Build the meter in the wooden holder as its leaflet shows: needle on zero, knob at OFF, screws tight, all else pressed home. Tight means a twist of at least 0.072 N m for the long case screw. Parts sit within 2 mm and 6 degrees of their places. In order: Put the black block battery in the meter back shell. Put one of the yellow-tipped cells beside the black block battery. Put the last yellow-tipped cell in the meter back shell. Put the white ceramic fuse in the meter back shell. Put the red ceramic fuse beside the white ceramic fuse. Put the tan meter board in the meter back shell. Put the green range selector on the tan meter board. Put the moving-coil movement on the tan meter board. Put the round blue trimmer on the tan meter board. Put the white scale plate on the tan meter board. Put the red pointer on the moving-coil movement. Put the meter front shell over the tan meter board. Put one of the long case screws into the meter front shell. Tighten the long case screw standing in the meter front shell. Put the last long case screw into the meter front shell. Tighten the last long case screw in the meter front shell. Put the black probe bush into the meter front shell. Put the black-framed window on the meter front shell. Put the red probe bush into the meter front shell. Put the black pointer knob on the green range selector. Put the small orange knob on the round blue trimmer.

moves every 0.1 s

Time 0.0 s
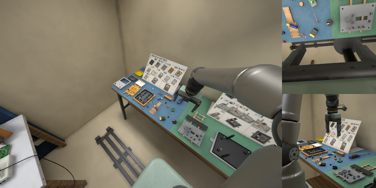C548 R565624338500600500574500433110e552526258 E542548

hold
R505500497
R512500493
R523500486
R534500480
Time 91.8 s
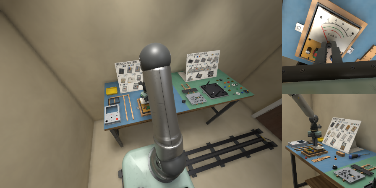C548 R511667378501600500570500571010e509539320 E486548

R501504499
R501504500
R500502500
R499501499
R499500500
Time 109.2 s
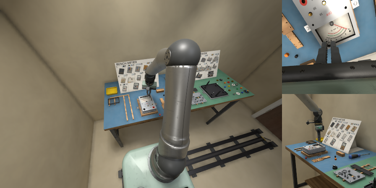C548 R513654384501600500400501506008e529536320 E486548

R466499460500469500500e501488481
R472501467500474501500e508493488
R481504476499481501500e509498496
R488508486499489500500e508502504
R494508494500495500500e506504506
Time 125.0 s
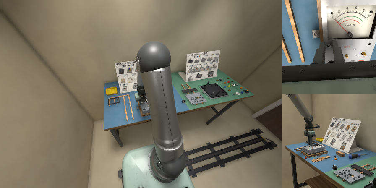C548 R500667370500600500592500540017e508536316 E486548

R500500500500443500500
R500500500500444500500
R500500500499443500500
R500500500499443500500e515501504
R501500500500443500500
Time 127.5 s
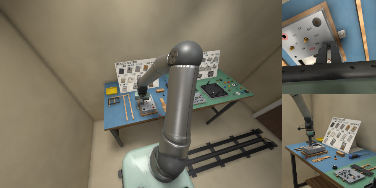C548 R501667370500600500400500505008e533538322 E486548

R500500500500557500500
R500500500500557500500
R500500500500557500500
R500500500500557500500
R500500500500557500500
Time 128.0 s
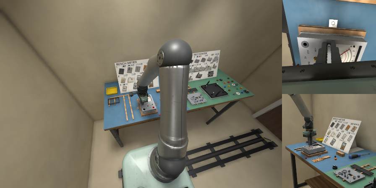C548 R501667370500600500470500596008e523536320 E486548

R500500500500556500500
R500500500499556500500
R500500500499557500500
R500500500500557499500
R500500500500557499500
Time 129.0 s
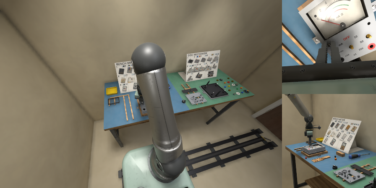C548 R501667370500600500598500479008e503536314 E486548

R500500500500557500500
R500500500500557500500
R500500500500557500500
R500500500500557500500
R500500500500557500500
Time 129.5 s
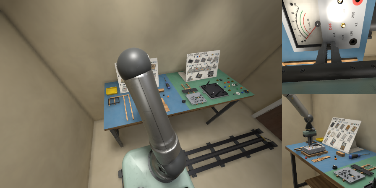C548 R501667370500600500514500401008e493539312 E486548

R500500500500556499500
R500500500500556499500e474510494
R500500500500557500500
R500500500500557500500
R500500500500557500500
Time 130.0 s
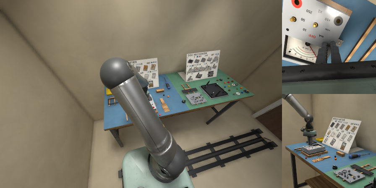C548 R500667370500600500419500442008e481544309 E486548

R500500500500557500500
R500500500500544499500
R500500500500520499500
hold
R500500500500500500500
hold
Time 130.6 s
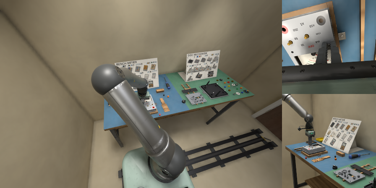C548 R500667370500600500401500489008e473548307 E486548

R500500500500500500510
R500500500500500500509
hold
hold
R500500500500487500500
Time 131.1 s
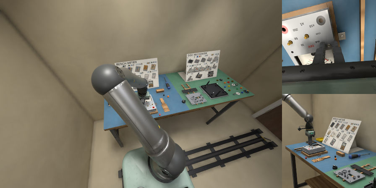C548 R500667370500600500401500489017e474548307 E486548

R500500500500463500500
R500500500500448500500
R500500500500444500500
R500500500500443500500
R500500500500443500500
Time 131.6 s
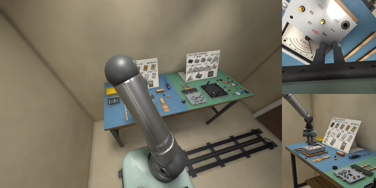C548 R500667370500600500458500409017e484542310 E486548

R500500500500443500500e519492505
R500500500499443500500
R500500500499443500500
R500499500500443500500
R500499499500444501500
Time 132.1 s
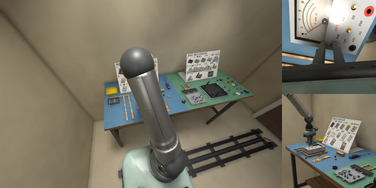C548 R500667370500600500562500422017e495538313 E486548

R500500500500443500500
R500500501500443500500
R500500500500443500500
R500500500500443500500
R500500500500443500500
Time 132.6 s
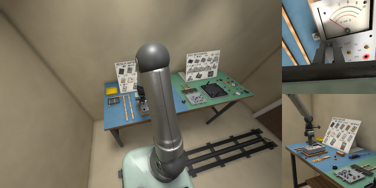C548 R500667370500600500598500520017e506536315 E486548

R500500500500444500500
R500500500500444500500
R500500500500443500500
R500500500500443500500e514500504
R500500500500444500500
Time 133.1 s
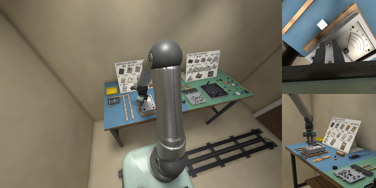C548 R500667370500600500527500596017e516536318 E486548

R500500499500444500500
R501500500500443500500
R500500500500443500500
R500500500500443500500
R500500500500443500500
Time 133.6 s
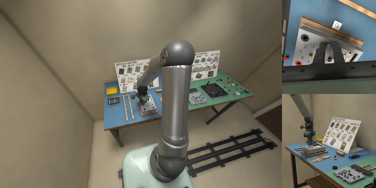C548 R501667370500600500426500568017e526537321 E486548

R500500500500443500500
R500500500500443500500
R500500500500444500500
R500500500500444500500
R500500500500456500500e513504503
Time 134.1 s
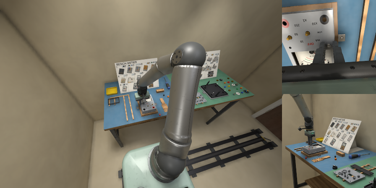C548 R500667370500600500405500468017e536539324 E486548

R500500500500480500500
hold
R500500500500500501500
hold
R500500500500500500500
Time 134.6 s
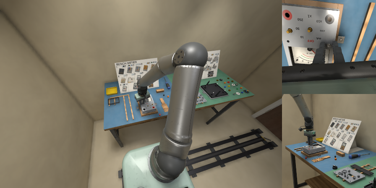C548 R500667370500600500409500459017e538539324 E486548

R500500500500500500483
hold
hold
hold
R500500500500513500500
R500500500500537500500
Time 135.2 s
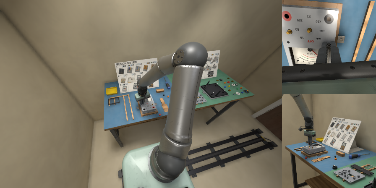C548 R500667370500600500406500466007e537539324 E486548

R500500500500552500500
R500500500500556499500
R500500500499557499500
R500500500500557500500
R500500500500557500500
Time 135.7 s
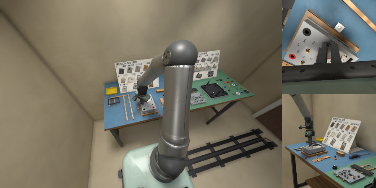C548 R501667370500600500418500557007e527537321 E486548

R499500500500557500500
R499500500500557500500
R499500500500557500500
R499500500500556500500
R499500500500556500500
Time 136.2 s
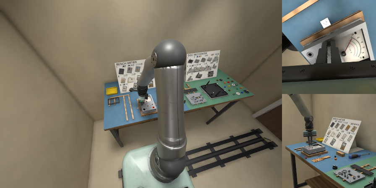C548 R501667370500600500524500597007e517536318 E486548

R499500500500557500500e479500495
R499500500500557500500
R499500500500557500500
R500500500500557500500
R500500500500556500500
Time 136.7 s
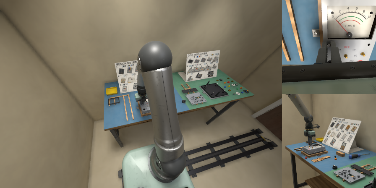C548 R501667370500600500598500522007e507536315 E486548

R500500500500556500500
R500500500500557500500
R500500500500557500500
R500500500500557500500
R500500500500557500500
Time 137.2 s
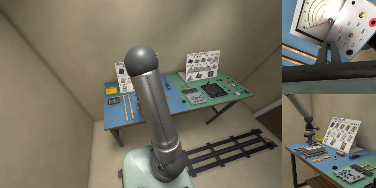C548 R500667370500600500572500431007e497538313 E486548

R500500500500556500500
R500500500500556500500e477508494
R500500500500557500500
R500500500500557499500
R500500500500557499500
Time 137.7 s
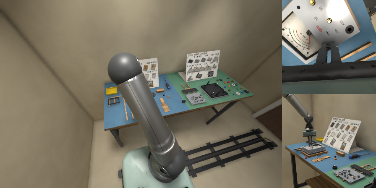C548 R500667370500600500461500408007e485542310 E486548

R500501500500557500500
R500501500500557500500
R500501500500557500500
R500501500500544500500
R500501499500521500500
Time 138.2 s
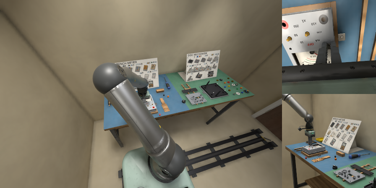C548 R501667370500600500402500479008e474548308 E486548

hold
hold
R500500499499500500513
hold
hold
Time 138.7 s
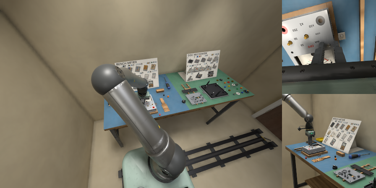C548 R500667370500600500401500490020e474548307 E486548

hold
R500499500500499500500
R501492501500498500500
R503484503500495500500
R511484511500481500500
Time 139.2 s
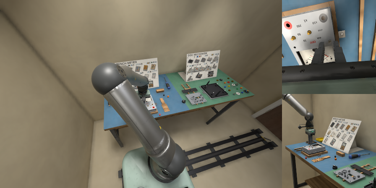C548 R501663370500600500401500486020e475546306 E486548

R519490519500466500500
R525496525500458500500
R527499526500455500500
R528501527500453500500
R527502527500453500500e526504525
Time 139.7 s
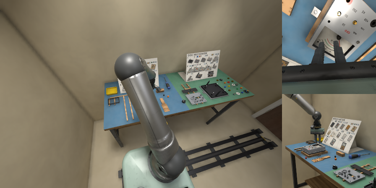C548 R514661383500600500440500420020e489545318 E486548

R527502527500453500500e525505524
R527502527500453500500e528505523
R528501527501453501500e530506521
R527501527501453501500
R527501527500453500500
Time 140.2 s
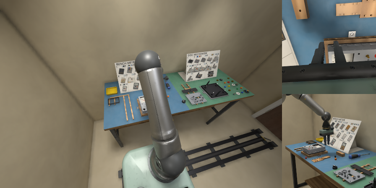C548 R531662400500600500535500406020e505548331 E486548

R527502527500453500500
R527502527500453500500
R527502527501453500500
R526501526501454500500
R525501525500457500500
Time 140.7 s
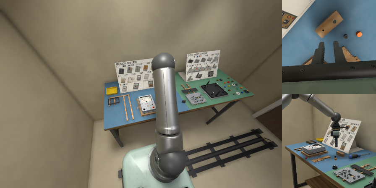C548 R546662415500600500595500469020e522555341 E486548

R522502522500463500500
R518503517500470500500
R511506511501480500500
R506509506501489500500
R503507502500495500500
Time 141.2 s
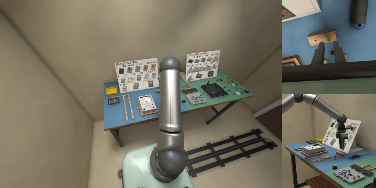C548 R553666422500600500599500511020e531562346 E486548

hold
hold
R499508500
R499516501
R499514500
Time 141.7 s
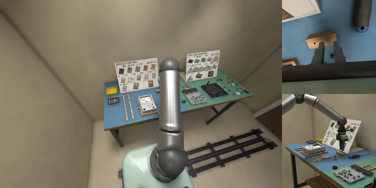C548 R553669422500600500599500511020e532564347 E486548

R500506500
R500504500
R500505500
R500503500
hold
hold
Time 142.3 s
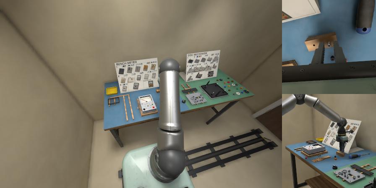C548 R553672422500600500599500511020e532566348 E486548

hold
R500500500500500500480
hold
hold
hold
R500495500
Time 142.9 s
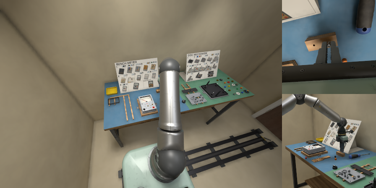C548 R553672422500600500599500511008e532566348 E486548

R500485500
R499471498500496500500
R497457494500489500500
R492459487500477500500
R487474479500461500500
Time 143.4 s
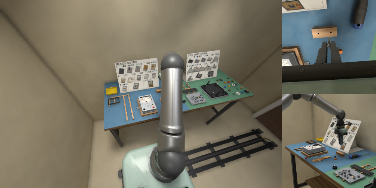C548 R551656419500600500596500530007e532555341 E486548

R484488475500452500500
R484495474499450500500e502479481
R484498475499449500500
R483499475500449500500
R484499473500449500500
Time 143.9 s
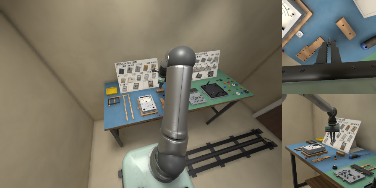C548 R542653405500600500530500595007e534544330 E486548

R484499474500449500500
R483499474500450500500
R483499474500450500500
R483499474500449500500
R484499474499449500500
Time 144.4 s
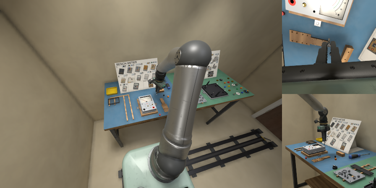C548 R533652390500600501438500578007e538536320 E486548

R484499474499450500500
R484499475500451500500
R486500477500455501500
R488504480499462500500
R492509487500473500500
